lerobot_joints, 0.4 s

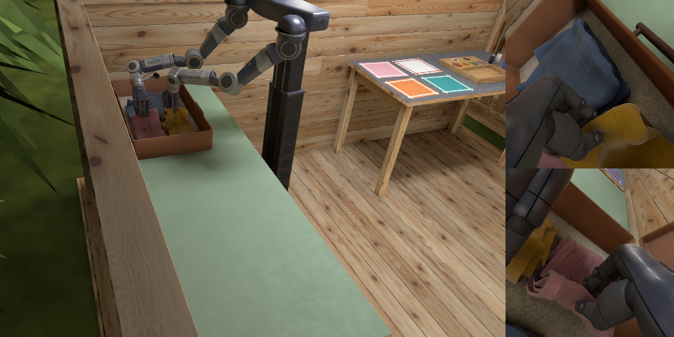R joints 24 46 -2 30 48 -90 -110, 549 -262 93, 3 19 -98, 17 97 20, 4, tips 16 28 124, 21 47 125, 4 47 126, -13 47 122, -28 49 110. L joints -35 53 -43 33 56 -59 -52, 400 -249 97, 2 14 -99, 18 97 14, 3, tips 15 -29 124, 21 -47 125, 4 -47 125, -13 -47 122, -28 -86 110. Torso joints 734. Base. Camera 1227 1591 1165, -49 -66 -58, -83 54 9
{"right_j1.pos": 24.5, "right_j2.pos": 46.1, "right_j3.pos": -1.6, "right_j4.pos": 29.5, "right_j5.pos": 47.7, "right_j6.pos": -90.3, "right_j7.pos": -109.6, "right_grip.pos": 5, "right_thumb_x.pos": 16.2, "right_thumb_y.pos": 27.8, "right_thumb_z.pos": 123.6, "right_index_x.pos": 21.3, "right_index_y.pos": 47.4, "right_index_z.pos": 124.7, "right_middle_x.pos": 4.0, "right_middle_y.pos": 46.9, "right_middle_z.pos": 125.6, "right_ring_x.pos": -13.0, "right_ring_y.pos": 46.9, "right_ring_z.pos": 122.2, "right_little_x.pos": -27.6, "right_little_y.pos": 48.9, "right_little_z.pos": 109.5, "left_j1.pos": -35.2, "left_j2.pos": 52.7, "left_j3.pos": -42.5, "left_j4.pos": 32.8, "left_j5.pos": 56.3, "left_j6.pos": -59.1, "left_j7.pos": -51.9, "left_grip.pos": 3, "left_thumb_x.pos": 15.1, "left_thumb_y.pos": -29.1, "left_thumb_z.pos": 123.8, "left_index_x.pos": 21.2, "left_index_y.pos": -47.4, "left_index_z.pos": 124.6, "left_middle_x.pos": 3.6, "left_middle_y.pos": -47.5, "left_middle_z.pos": 125.5, "left_ring_x.pos": -12.6, "left_ring_y.pos": -46.7, "left_ring_z.pos": 121.7, "left_little_x.pos": -27.8, "left_little_y.pos": -86.3, "left_little_z.pos": 110.1, "t1.pos": 733.5, "forward.pos": 0.0, "left.pos": 0.0, "turn_left.pos": 0.0}

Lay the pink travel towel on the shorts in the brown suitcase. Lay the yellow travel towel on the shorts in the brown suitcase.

{"right_j1.pos": 25.5, "right_j2.pos": 48.1, "right_j3.pos": -1.4, "right_j4.pos": 22.7, "right_j5.pos": 47.6, "right_j6.pos": -87.9, "right_j7.pos": -114.0, "right_grip.pos": 0, "right_thumb_x.pos": 21.1, "right_thumb_y.pos": 72.1, "right_thumb_z.pos": 100.7, "right_index_x.pos": 17.4, "right_index_y.pos": 22.9, "right_index_z.pos": 110.7, "right_middle_x.pos": 5.3, "right_middle_y.pos": 33.5, "right_middle_z.pos": 117.5, "right_ring_x.pos": -12.9, "right_ring_y.pos": 46.7, "right_ring_z.pos": 122.1, "right_little_x.pos": -27.5, "right_little_y.pos": 49.3, "right_little_z.pos": 109.5, "left_j1.pos": -38.9, "left_j2.pos": 54.2, "left_j3.pos": -41.1, "left_j4.pos": 25.4, "left_j5.pos": 58.2, "left_j6.pos": -55.4, "left_j7.pos": -55.3, "left_grip.pos": 0, "left_thumb_x.pos": 20.5, "left_thumb_y.pos": -72.4, "left_thumb_z.pos": 100.6, "left_index_x.pos": 17.4, "left_index_y.pos": -22.8, "left_index_z.pos": 110.1, "left_middle_x.pos": 5.1, "left_middle_y.pos": -33.5, "left_middle_z.pos": 117.1, "left_ring_x.pos": -12.5, "left_ring_y.pos": -47.3, "left_ring_z.pos": 121.3, "left_little_x.pos": -27.9, "left_little_y.pos": -86.9, "left_little_z.pos": 110.1, "t1.pos": 733.6, "forward.pos": 0.0, "left.pos": 0.0, "turn_left.pos": 0.0}
